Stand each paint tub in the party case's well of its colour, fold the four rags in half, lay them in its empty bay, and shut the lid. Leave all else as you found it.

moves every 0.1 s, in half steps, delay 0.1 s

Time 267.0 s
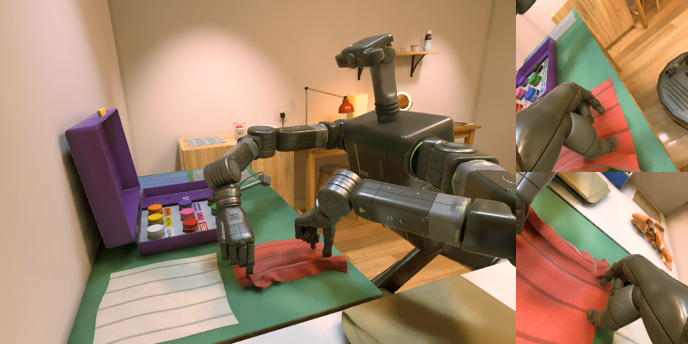C518 R488606404500600499530499405028t515517625i515576626m506543574r490540567l478539560e501554500 L533606416500600501531501405027t515482625i515424626m506456575r490460566l479461560e598557343

hold
hold
Rt500505500i500495500 Lt500494500i500505500
hold
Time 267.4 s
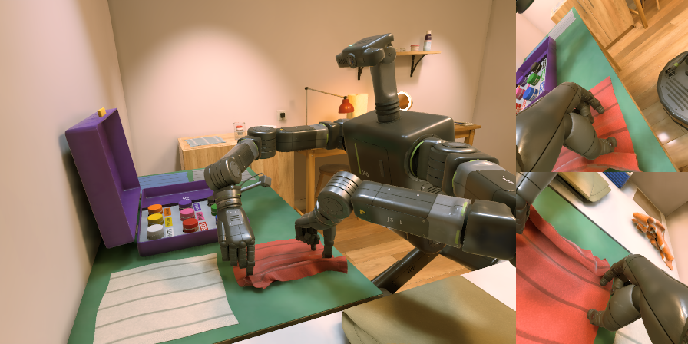C518 R488606404500600499530499405027t515517625i515576626m506543574r490540567l478539560e501555500 L533606416500600501531501405027t515482625i515424626m506456575r490460566l479461560e598557343

Rt500506500i500494500 Li500505500
Rt500506500i500494500 Lt500497500i500505500
Rt500507500i500494500 Lt500499500i500505500
Rt500502500i500494500 Li500505500
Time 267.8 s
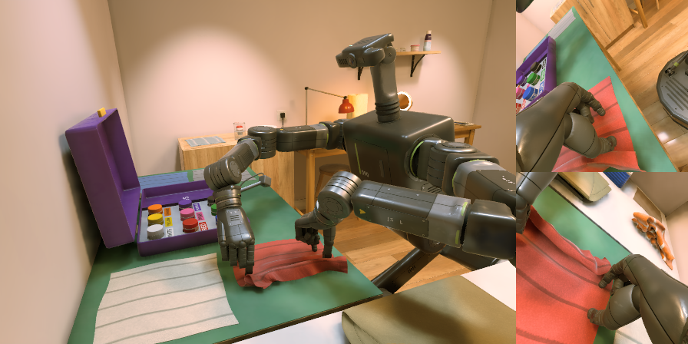C518 R488606404500600499530499405022t515519625i515569626m506543574r490540567l478539560e501554500 L533606416500600501531501405023t515481625i516430626m506456574r490460566l479461560e598557343

R503502500t500502499i500494500 Li500506500
Ri500494500 Li500506500
Rt500502499i500494500 Li500506500
Ri501493500 Li500508499
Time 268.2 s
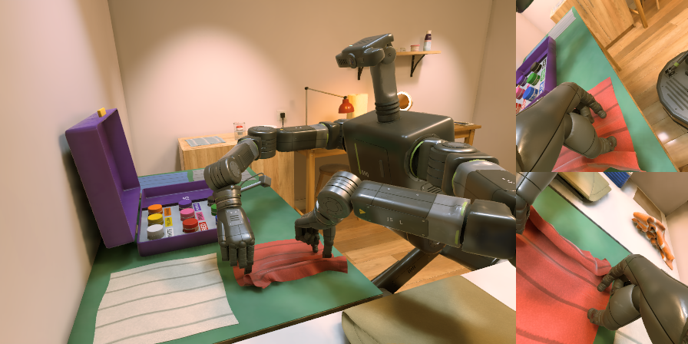C518 R488606404500600499530499405020t515518625i515562626m506543574r490540567l478539560e501555500 L533606416500600501531501405021t515482625i516435626m506456574r490460566l479461560e598557343

Ri501493500 Lt500498499i501509499
Ri501492499 L502504501t500492499i501507498
Ri501491499 Lt501486498i502510497m500500497r500500498l500500498
Ri501491498 Lt501479496i502515494r500500497l500500497
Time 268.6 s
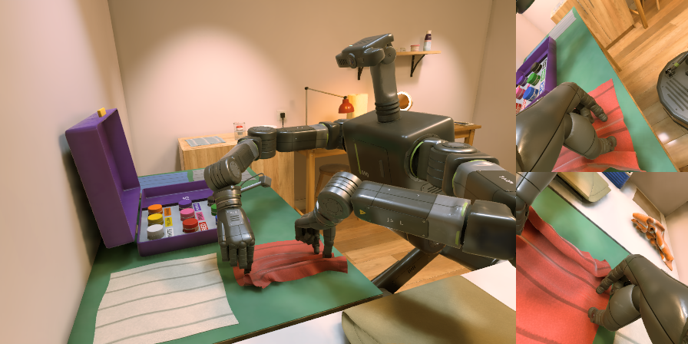C518 R488606403500600499530499405015t515520624i516557627m506543574r490540567l478539560e501555500 L533606416500600501531501405017t515481625i516442625m506456574r490460566l479461560e598557343

Ri501492498 Lt501479495i502513494m500500497
Ri501493498 Lt501483495i501509496m500500497r500500497l501500497
Rt501505500i501496499r500500499 Lt501490497m500500497r500500497
Rt501511498i502492497m500500498r500500497l501501498 Lm500500497l501499498
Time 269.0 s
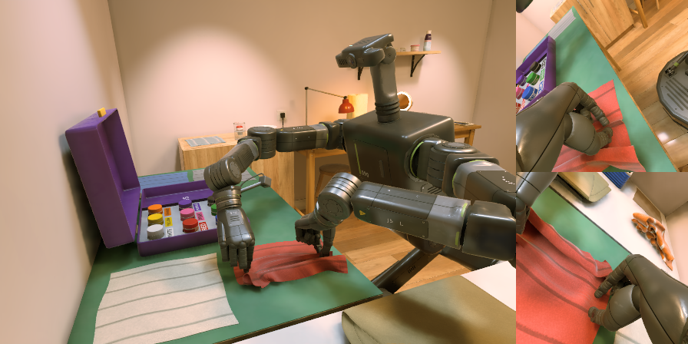C518 R488606404500600499530499405010t515521624i517549625m506543574r490540566l478539560e501555500 L533607416500600501531501405000t516467622i518452621m506456570r490460562l479461556e598557343

Rt501518496i502487494m500500497 Li501506498m500500497r500500497l500500498
Rt501519496i502485494m500500497r500500497l501501497 Lt500489497i501508498m500500497l500500498
Rm500500497r500500497 Lt501489497m500500497r500499497l500500498
Rm500500497r500500497l501500498 Lt501488497m500500497l500499498
